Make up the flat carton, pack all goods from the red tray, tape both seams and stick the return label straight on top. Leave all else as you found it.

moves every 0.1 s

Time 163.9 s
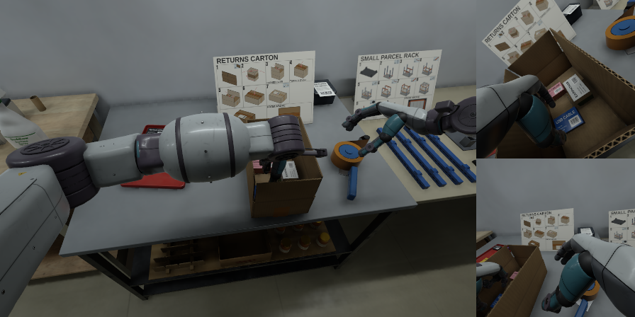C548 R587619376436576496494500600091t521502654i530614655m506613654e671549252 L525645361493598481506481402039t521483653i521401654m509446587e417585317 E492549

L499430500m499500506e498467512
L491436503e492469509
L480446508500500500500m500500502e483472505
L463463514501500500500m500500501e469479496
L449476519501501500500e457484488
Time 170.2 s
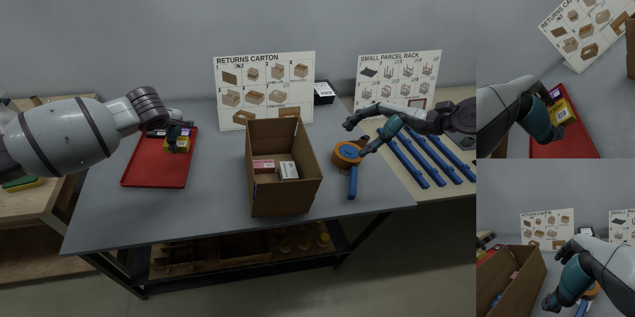C548 R587619376436576496494500600091t521502654i530614655m506613654e671549252 L450637391492600499498499400027t521473653i521406654m509445579e365575289 E492549

L553443479497498500500e518482526
L555447479497498500500e524483529
L557455478497498500500e529486531
L560463477497498500500e535489533
L563473475496498500500e541493534
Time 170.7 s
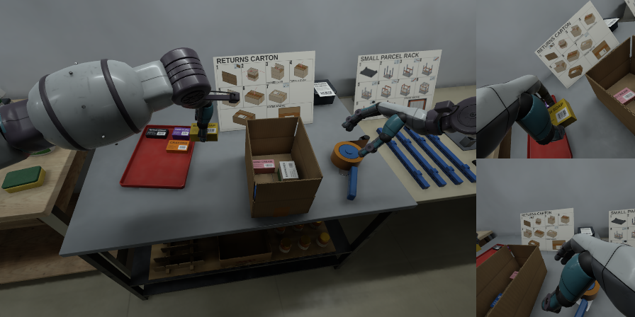C548 R587619376436576496494500600091t521502654i530614655m506613654e671549252 L479614380492600495502495400027t521473653i521406654m509445579e377568303 E492549

L566480474496499501500e547497533
L569488473496499501500e552500532
L571494472497498500500e557503530
L568503473497498500500e557507526
L561509476497498500500e553509520
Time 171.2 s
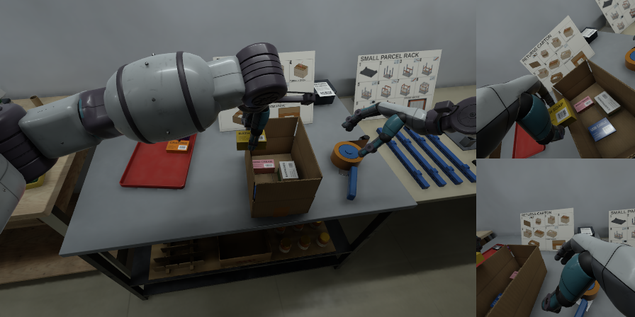C548 R587619376436576496494500600091t521502654i530614655m506613654e671549252 L512611366492599489505490401027t522473653i521406654m509445579e403569318 E492549

L547521481e542514512
L532533487e528519504
L517547493499500500500e515525497
L507556497e506528492
L501560500e500529489
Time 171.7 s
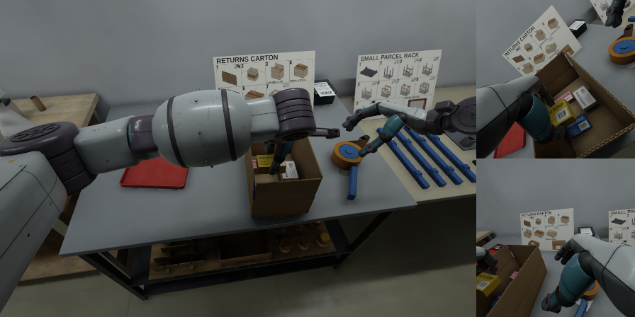C548 R587619376436577496494500600091t521502654i530614655m506613654e671549252 L525632361491599487506487401027t522473653i521406654m509445579e417579320 E492549

L499559500e499528488
L499553500e499524489
L499543500e500519491
L500533500e500515493
L500525500e500512494
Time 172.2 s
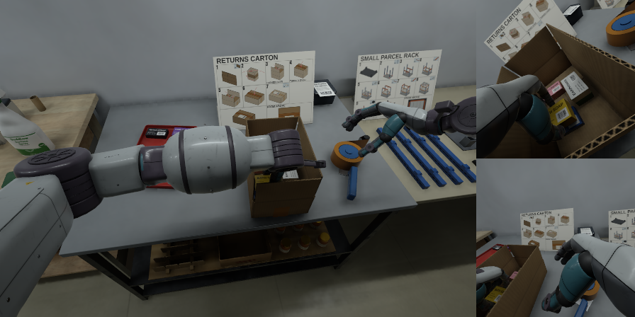C548 R587619376436576496494500600091t521502654i530614655m506613654e671549252 L525655361492599487506487401027t522473653i521406654m509445579e417590315 E492549

L500517500e500508496
L499508500
hold
L500501499
hold
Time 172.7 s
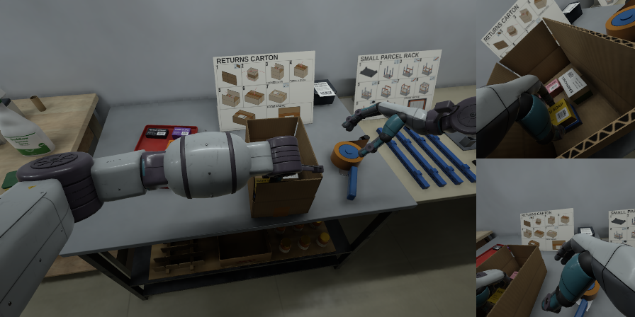C548 R587619376436576496494500600091t521502654i530614655m506613654e671549252 L525658361492599488506488401027t522472653i521406654m509445579e417592314 E492549

Lt500493499i501507499
Lt500501500i500501500
L500500500i500499500
L500499500t500501500
L500498500i500499500
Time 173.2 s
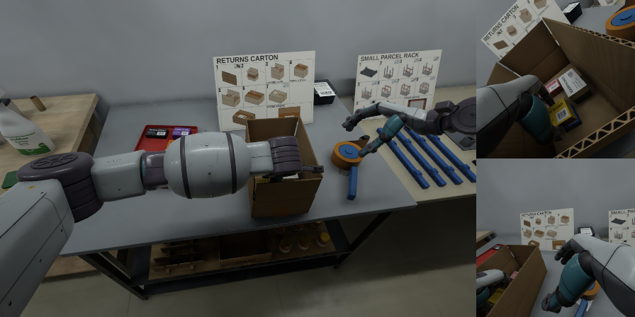C548 R587619376436576496494500600091t521502654i530614655m506613654e671549252 L525658361492599487506488401030t521474653i521403654m509445579e417592314 E492549

Lt500501500
L500491500t500505500i500496500m500500501
L500477500t500511500i500494500m500501506
L500458500t500508500i500496500m500500507e497481509
L500442500i500499500m500500507e498472512
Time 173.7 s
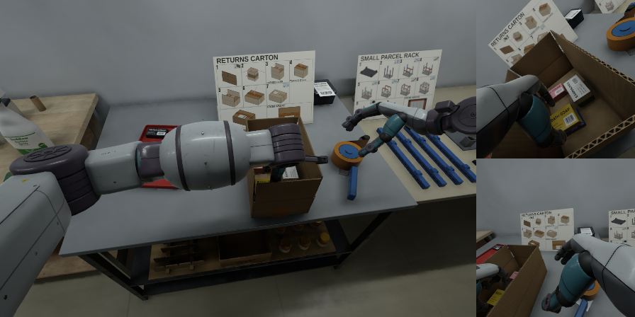C548 R587619376436576496494500600091t521502654i530614655m506613654e671548251 L525646361492599488506488401041t521483653i521398654m509445585e417588316 E492549

L498432502i500502500m499500507e497467513
L493431504m499501506e494466511
L482443510500500500500e485470506
L468457520500501500500m500500502e472475499
L451474531500502499500e459482491
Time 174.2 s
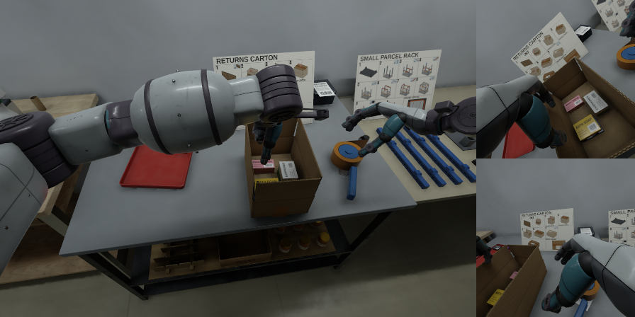C548 R587619376435576496494500600091t521502654i530614655m506613654e671549252 L515618367492599489505489401040t521484653i521400654m508446592e410573320 E492549

L437488539501503499500e449488483
L430498543502503499500e447492477
L428502544502502498500e450493474
L430506542502503498500e455496474
L431511541502503498500e460499475
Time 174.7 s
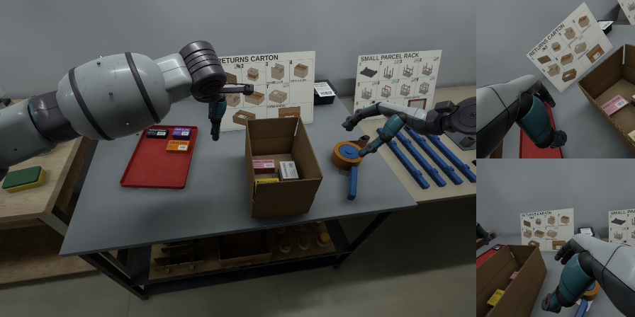C548 R588619376436576496494500600091t521502654i530614655m506613654e671549252 L481618389494599491499491400041t521484653i521400654m508446593e386568309 E492549

L432515541502503499500e467501476
L433517542503503498500e472502478
L434521541503503498500e478503480
L434526539503503498500e482506483
L435525540503503498500e487505487
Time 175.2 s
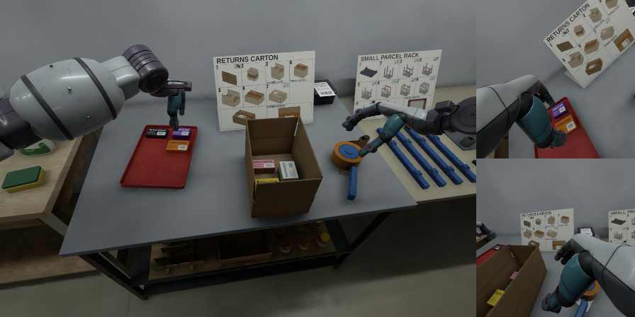C548 R588619376436576496494500600091t521502654i530614655m506613654e671549252 L447627410497600495493495400041t521484653i521400654m508446593e373569298 E492549

L436527539503503498500e492507491
L436526539e497507495
L436525540503502499500e502506499
L436526540503503499500e508507504
L436526540503503498500e514508509
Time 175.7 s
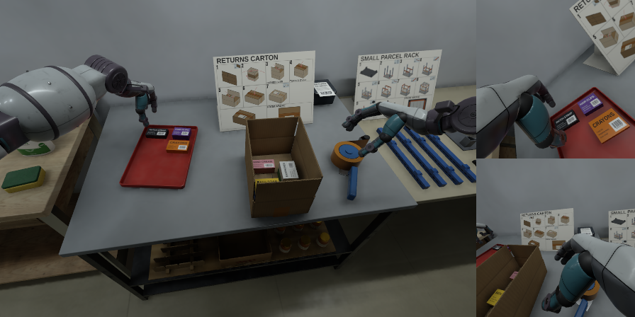C548 R587619376436577496494500600091t521502654i530614655m506613654e671549252 L414640430499600498488498401041t521484653i521400654m508446593e372572297 E492549

L450521531503502499500
L475513516
hold
hold
hold
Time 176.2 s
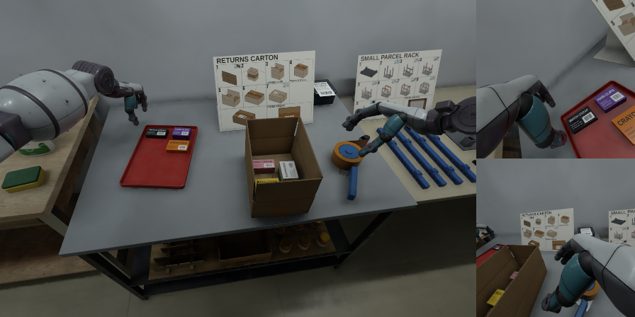C548 R587619376436576496494500600091t521502654i530614655m506613654e671549252 L404644436500600500487500401041t521484653i521400654m508446593e376574300 E492549

L501501500
hold
L501502501
hold
hold
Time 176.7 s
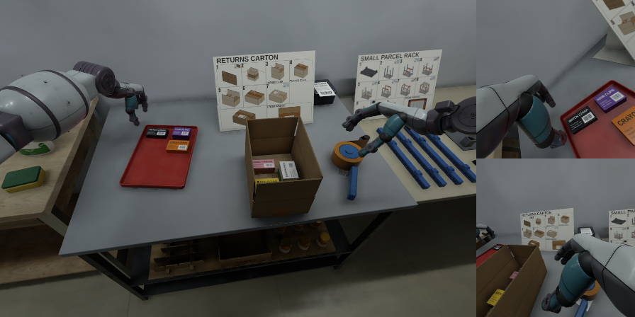C548 R587619376436576496494500600091t521502654i530614655m506613654e671549251 L405645436500600500487500401041t521484653i521400654m508446593e376574300 E492549

hold
hold
L512512498500499500500t500498500i500502500
L524524495500497500500t500495500i500505500
L528531494500497500500t500496500i500504500
L520527496500497500500t500499500i500501500
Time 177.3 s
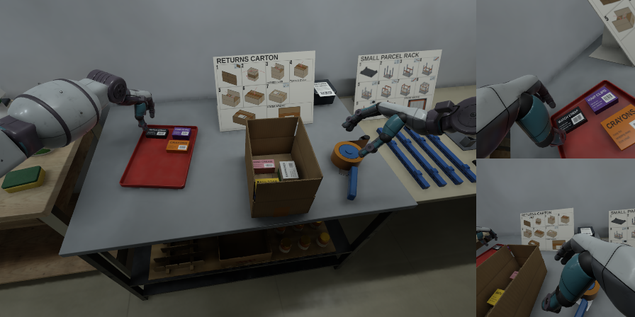C548 R587619376436576496494500600091t521502654i530614655m506613654e671549251 L412652435500600500490500400035t521480653i521404654m508446593e379578300 E492549

L511524498i500501500
L504522498t501495500i501506500m500500499e507507501
L500519499t500499500i500501500m500500501e505505501
L499514500t500497500i500503500m500500501
L501510500t500501500i500498500
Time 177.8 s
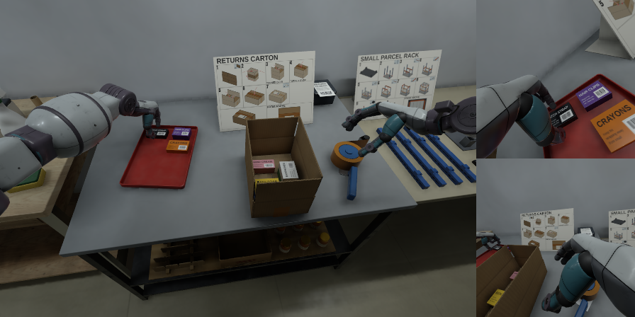C548 R587619376436576496494500600091t521502654i530614655m506613654e671549252 L415663434500600500491500400032t522478653i522406654m508446593e382582301 E492549

Lt500501500i500499500
Li500498500
hold
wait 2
L499499500
hold
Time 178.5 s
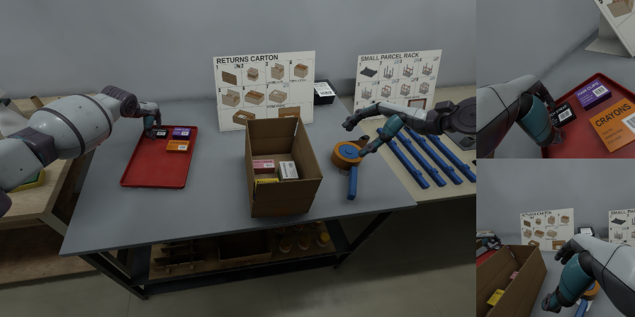C548 R587619376436576496494500600091t521502654i530614655m506613654e671549252 L415663434500600500491500400033t522479653i522405654m508446593e382583301 E492549

L499499499
hold
hold
hold
L501501497500500505500t500496500i500503500
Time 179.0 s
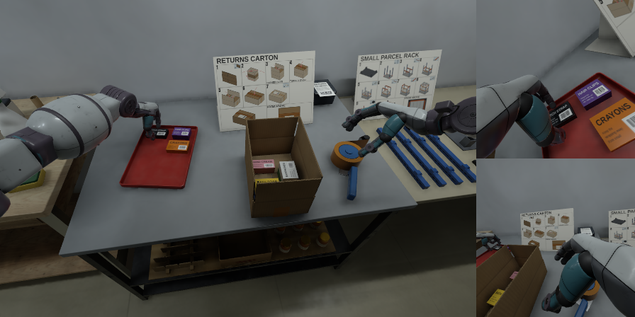C548 R587619376436576496494500600091t521502654i530614655m506613654e671549252 L415663434500600500491500400033t522479653i522405654m508446593e382583300 E492549

L501503495501500509500t500495500i500504500
L502506496501500507500t500495500i500499500
L500510498t500496500i500498500
Lt500496500
L500503500
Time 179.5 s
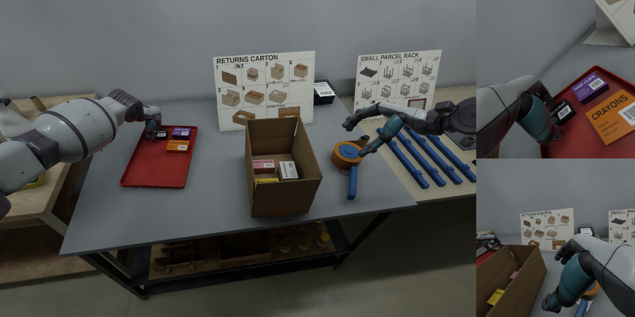C548 R587619376436576496494500600091t521502654i530614655m506613654e671549252 L414666432492600501492500400027t522473653i522405654m508446593e382583300 E492549

Lt500496500
hold
Lt500497500
Lt500497500
Lt499497500
Lt499500500
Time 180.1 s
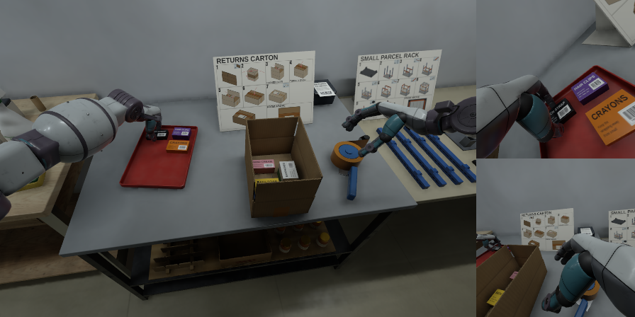C548 R587619376436576496494500600091t521502654i530614655m506613654e671549252 L415666432492600501491500400022t522468653i522404654m508446593e382583300 E492549

Lt500497499i500505500m500500499
Lt501492498i501510499m500501496
Lt501487497i501514498
Lm500500496
Lt501487497i502513498m500500496
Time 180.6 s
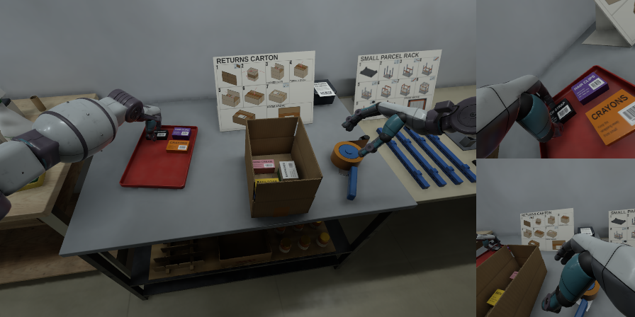C548 R587619376436576496494500600091t521502654i530614655m506613654e671549252 L415666432492600501491500400019t521466653i522407654m508447589e382583300 E492549

Lm500500496
L500496500m500500496
L500488500m500500496
L502476500
L505463498i501513498m500500496e489482500
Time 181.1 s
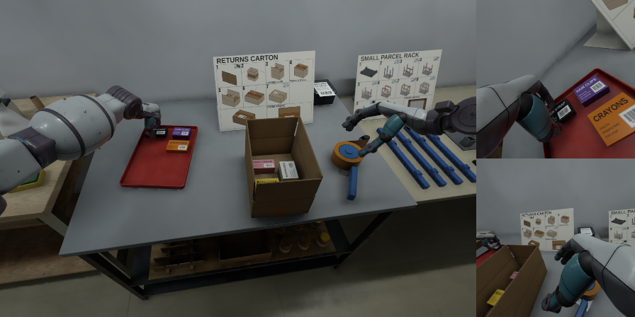C548 R587619376436576496494500600091t521502654i530614655m506613654e671549251 L415662432492600501492500400019t521466653i522407654m508446583e380582300 E492549

L519454492500499500500e487479499
L539451484500498500500e489481500
L557453477499498500500m500498499
L565453474499498500500
L568452474499497500500e506486510
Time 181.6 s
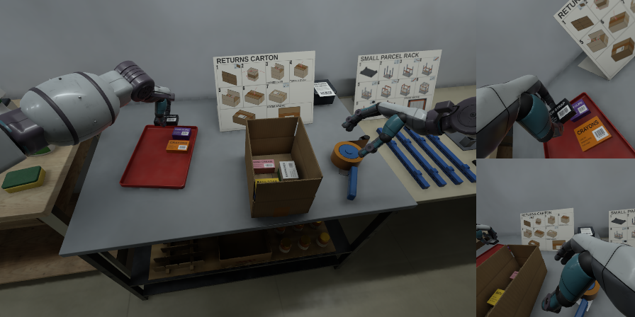C548 R587619376436576496494500600091t521502654i530614655m506613654e671549252 L435638424491600501494501400020t521466653i522407654m508445579e376573300 E492549

L568454473499497500500e512485515
L569458473499498500500e518487518
L570462472499498500500e523490520
L572468472499497500500e529492523
L573475471499497500500e534494524
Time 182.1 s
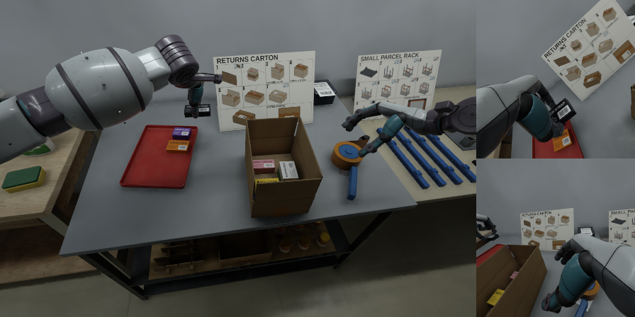C548 R587619376436576496494500600091t521502654i530614655m506613654e671549252 L469617410492600501499501400020t521466653i522407654m508444579e385568308 E492549

L574483471499497500500e539497524
L575489470499497500500e545500524
L575496470e549503523
L574500470499498501500e552505521
L564510474500498501500e549509517
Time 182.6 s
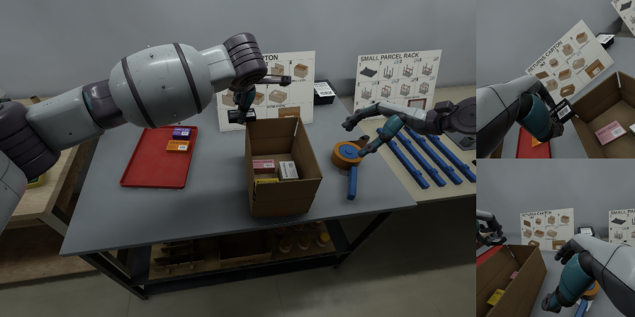C548 R587619376436576496494500600091t521502654i530614655m506613654e671549252 L507613395491600500504500400020t521466653i522407654m508444579e407568320 E492549

L552521479500498500500e540514510
L534537486e528520503
L517549493500499500500e516525497
L505560497e508530492
L500563500e504530490
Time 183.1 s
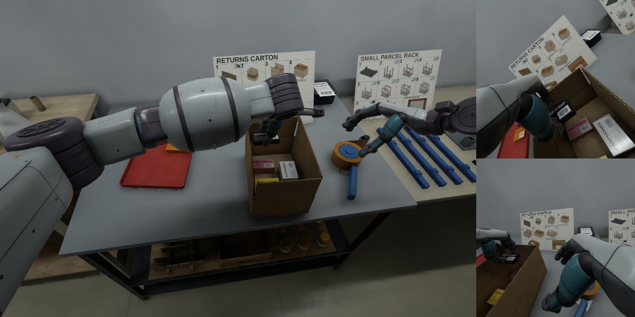C548 R587619376436576496494500600091t521502654i530614655m506613654e671549252 L523632388491600499506500400020t521466653i522407654m508444579e420579321 E492549

L500557500e503526490
L500549499e503522491
L501537500e502517493
L500527501
L499519500
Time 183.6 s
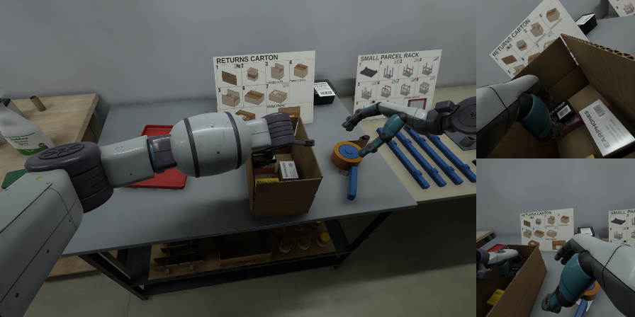C548 R587619376436576496494500600091t521502654i530614655m506613654e671549251 L523655388491600499506500400020t521466653i522407654m508444579e422589317 E492549

L499508500
hold
L500501499
hold
hold
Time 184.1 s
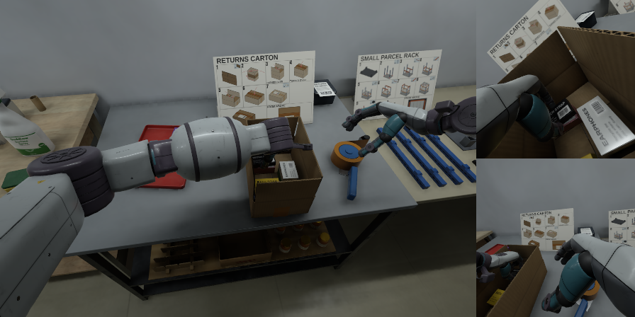C548 R587619376436576496494500600091t521502654i530614655m506613654e671549252 L523657388491600500506500400020t521466653i522407654m508444579e422590316 E492549

L500500500t500490498i501510499m500500499
L500499500t500497500i500503500m500500499
Lt500501500i500499500m500500501
L500499500m500500501
L500499500t500501500
L500496500i500499500
L500485500t500503500i500497500
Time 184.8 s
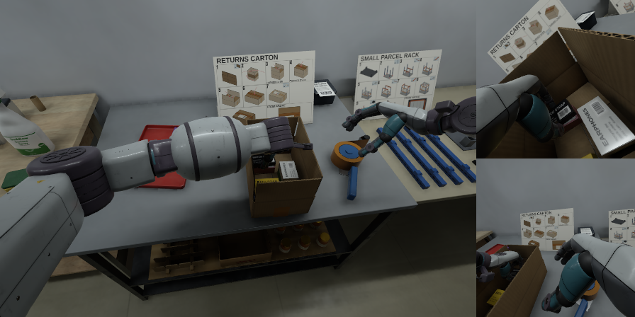C548 R587619376436576496494500600091t521502654i530614655m506613654e671549251 L523656388491600500506500400023t521469653i521405654m508444580e422590316 E492549

L500470500t500508500i500494500m500501504e496485506
L500450500t500510500i500496500m500500507e495475509
L500436501i500499500m500500507e495469511
L496431503i500501500m500500507e493468511
L489437505i500502500m500501506e489469508
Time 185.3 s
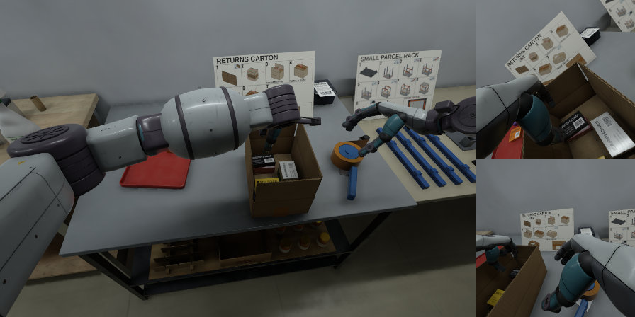C548 R587619376436576496494500600091t521502654i530614655m506613654e671549252 L522632389491600500506501400035t521479653i521401654m508445588e419579321 E492549

L474450513499501500500t501501500i500503500e479474503
L459464521499501499500i500503500m500500502e469479496
L442483529499502499500t500501500m500500501e459488489
L432493535500502499500m500500501e454491484
L427502537500503498500e454495481
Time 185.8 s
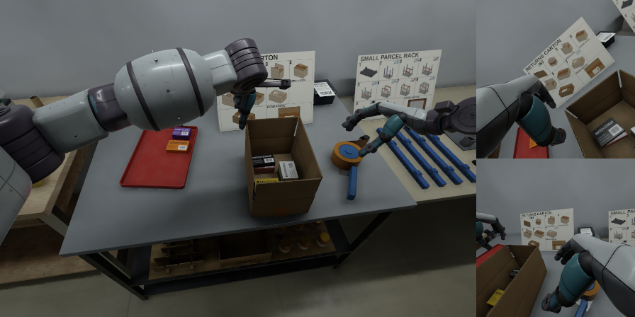C548 R587619376436576496494500600091t521502654i530614655m506613654e671549252 L500616400492600500503500400034t521480653i521404654m508446592e403569318 E492549

L427507536500503498500e458498480
L429512535500503498500e463501480
L432518534500503498500e469503481
L434525533500503498500e475506482
L435530533501503498500e480508484
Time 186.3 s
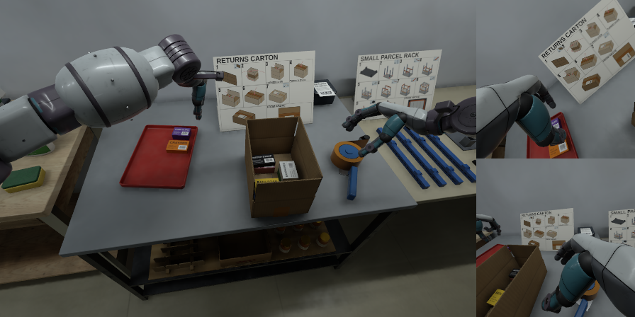C548 R587619376436576496494500600091t521502654i530614655m506613654e671549252 L465623418495600499498499400034t521480653i521404654m508446593e386569308 E492549

L437536531501504497500e485511486
L438539531501504497500e490512489
L439540531501504498500e497512493
L443539528501503498500e502512497
L463524518
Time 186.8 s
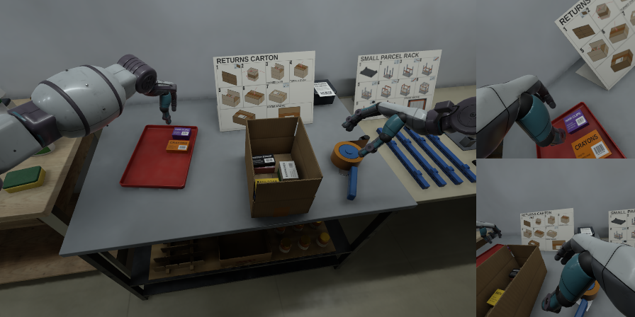C548 R587619376436577496494500600091t521502654i530614655m506613654e671549252 L434642433499600499491499400034t521480653i521404654m508446593e382575304 E492549

L486510507501501499500
hold
hold
hold
hold
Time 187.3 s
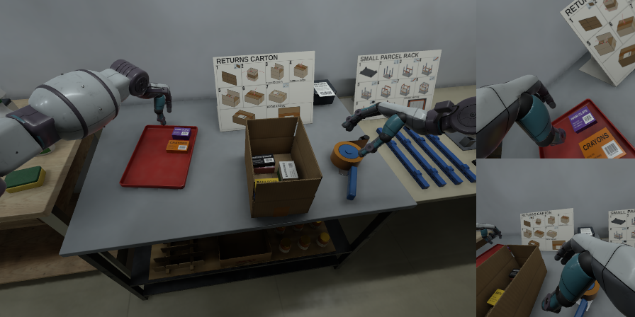C548 R587619376436576496494500600091t521502654i530614655m506613654e671549252 L430644435500600500490500400034t521480653i521404654m508446593e382576304 E492549

L500502501
hold
L501501500
hold
hold
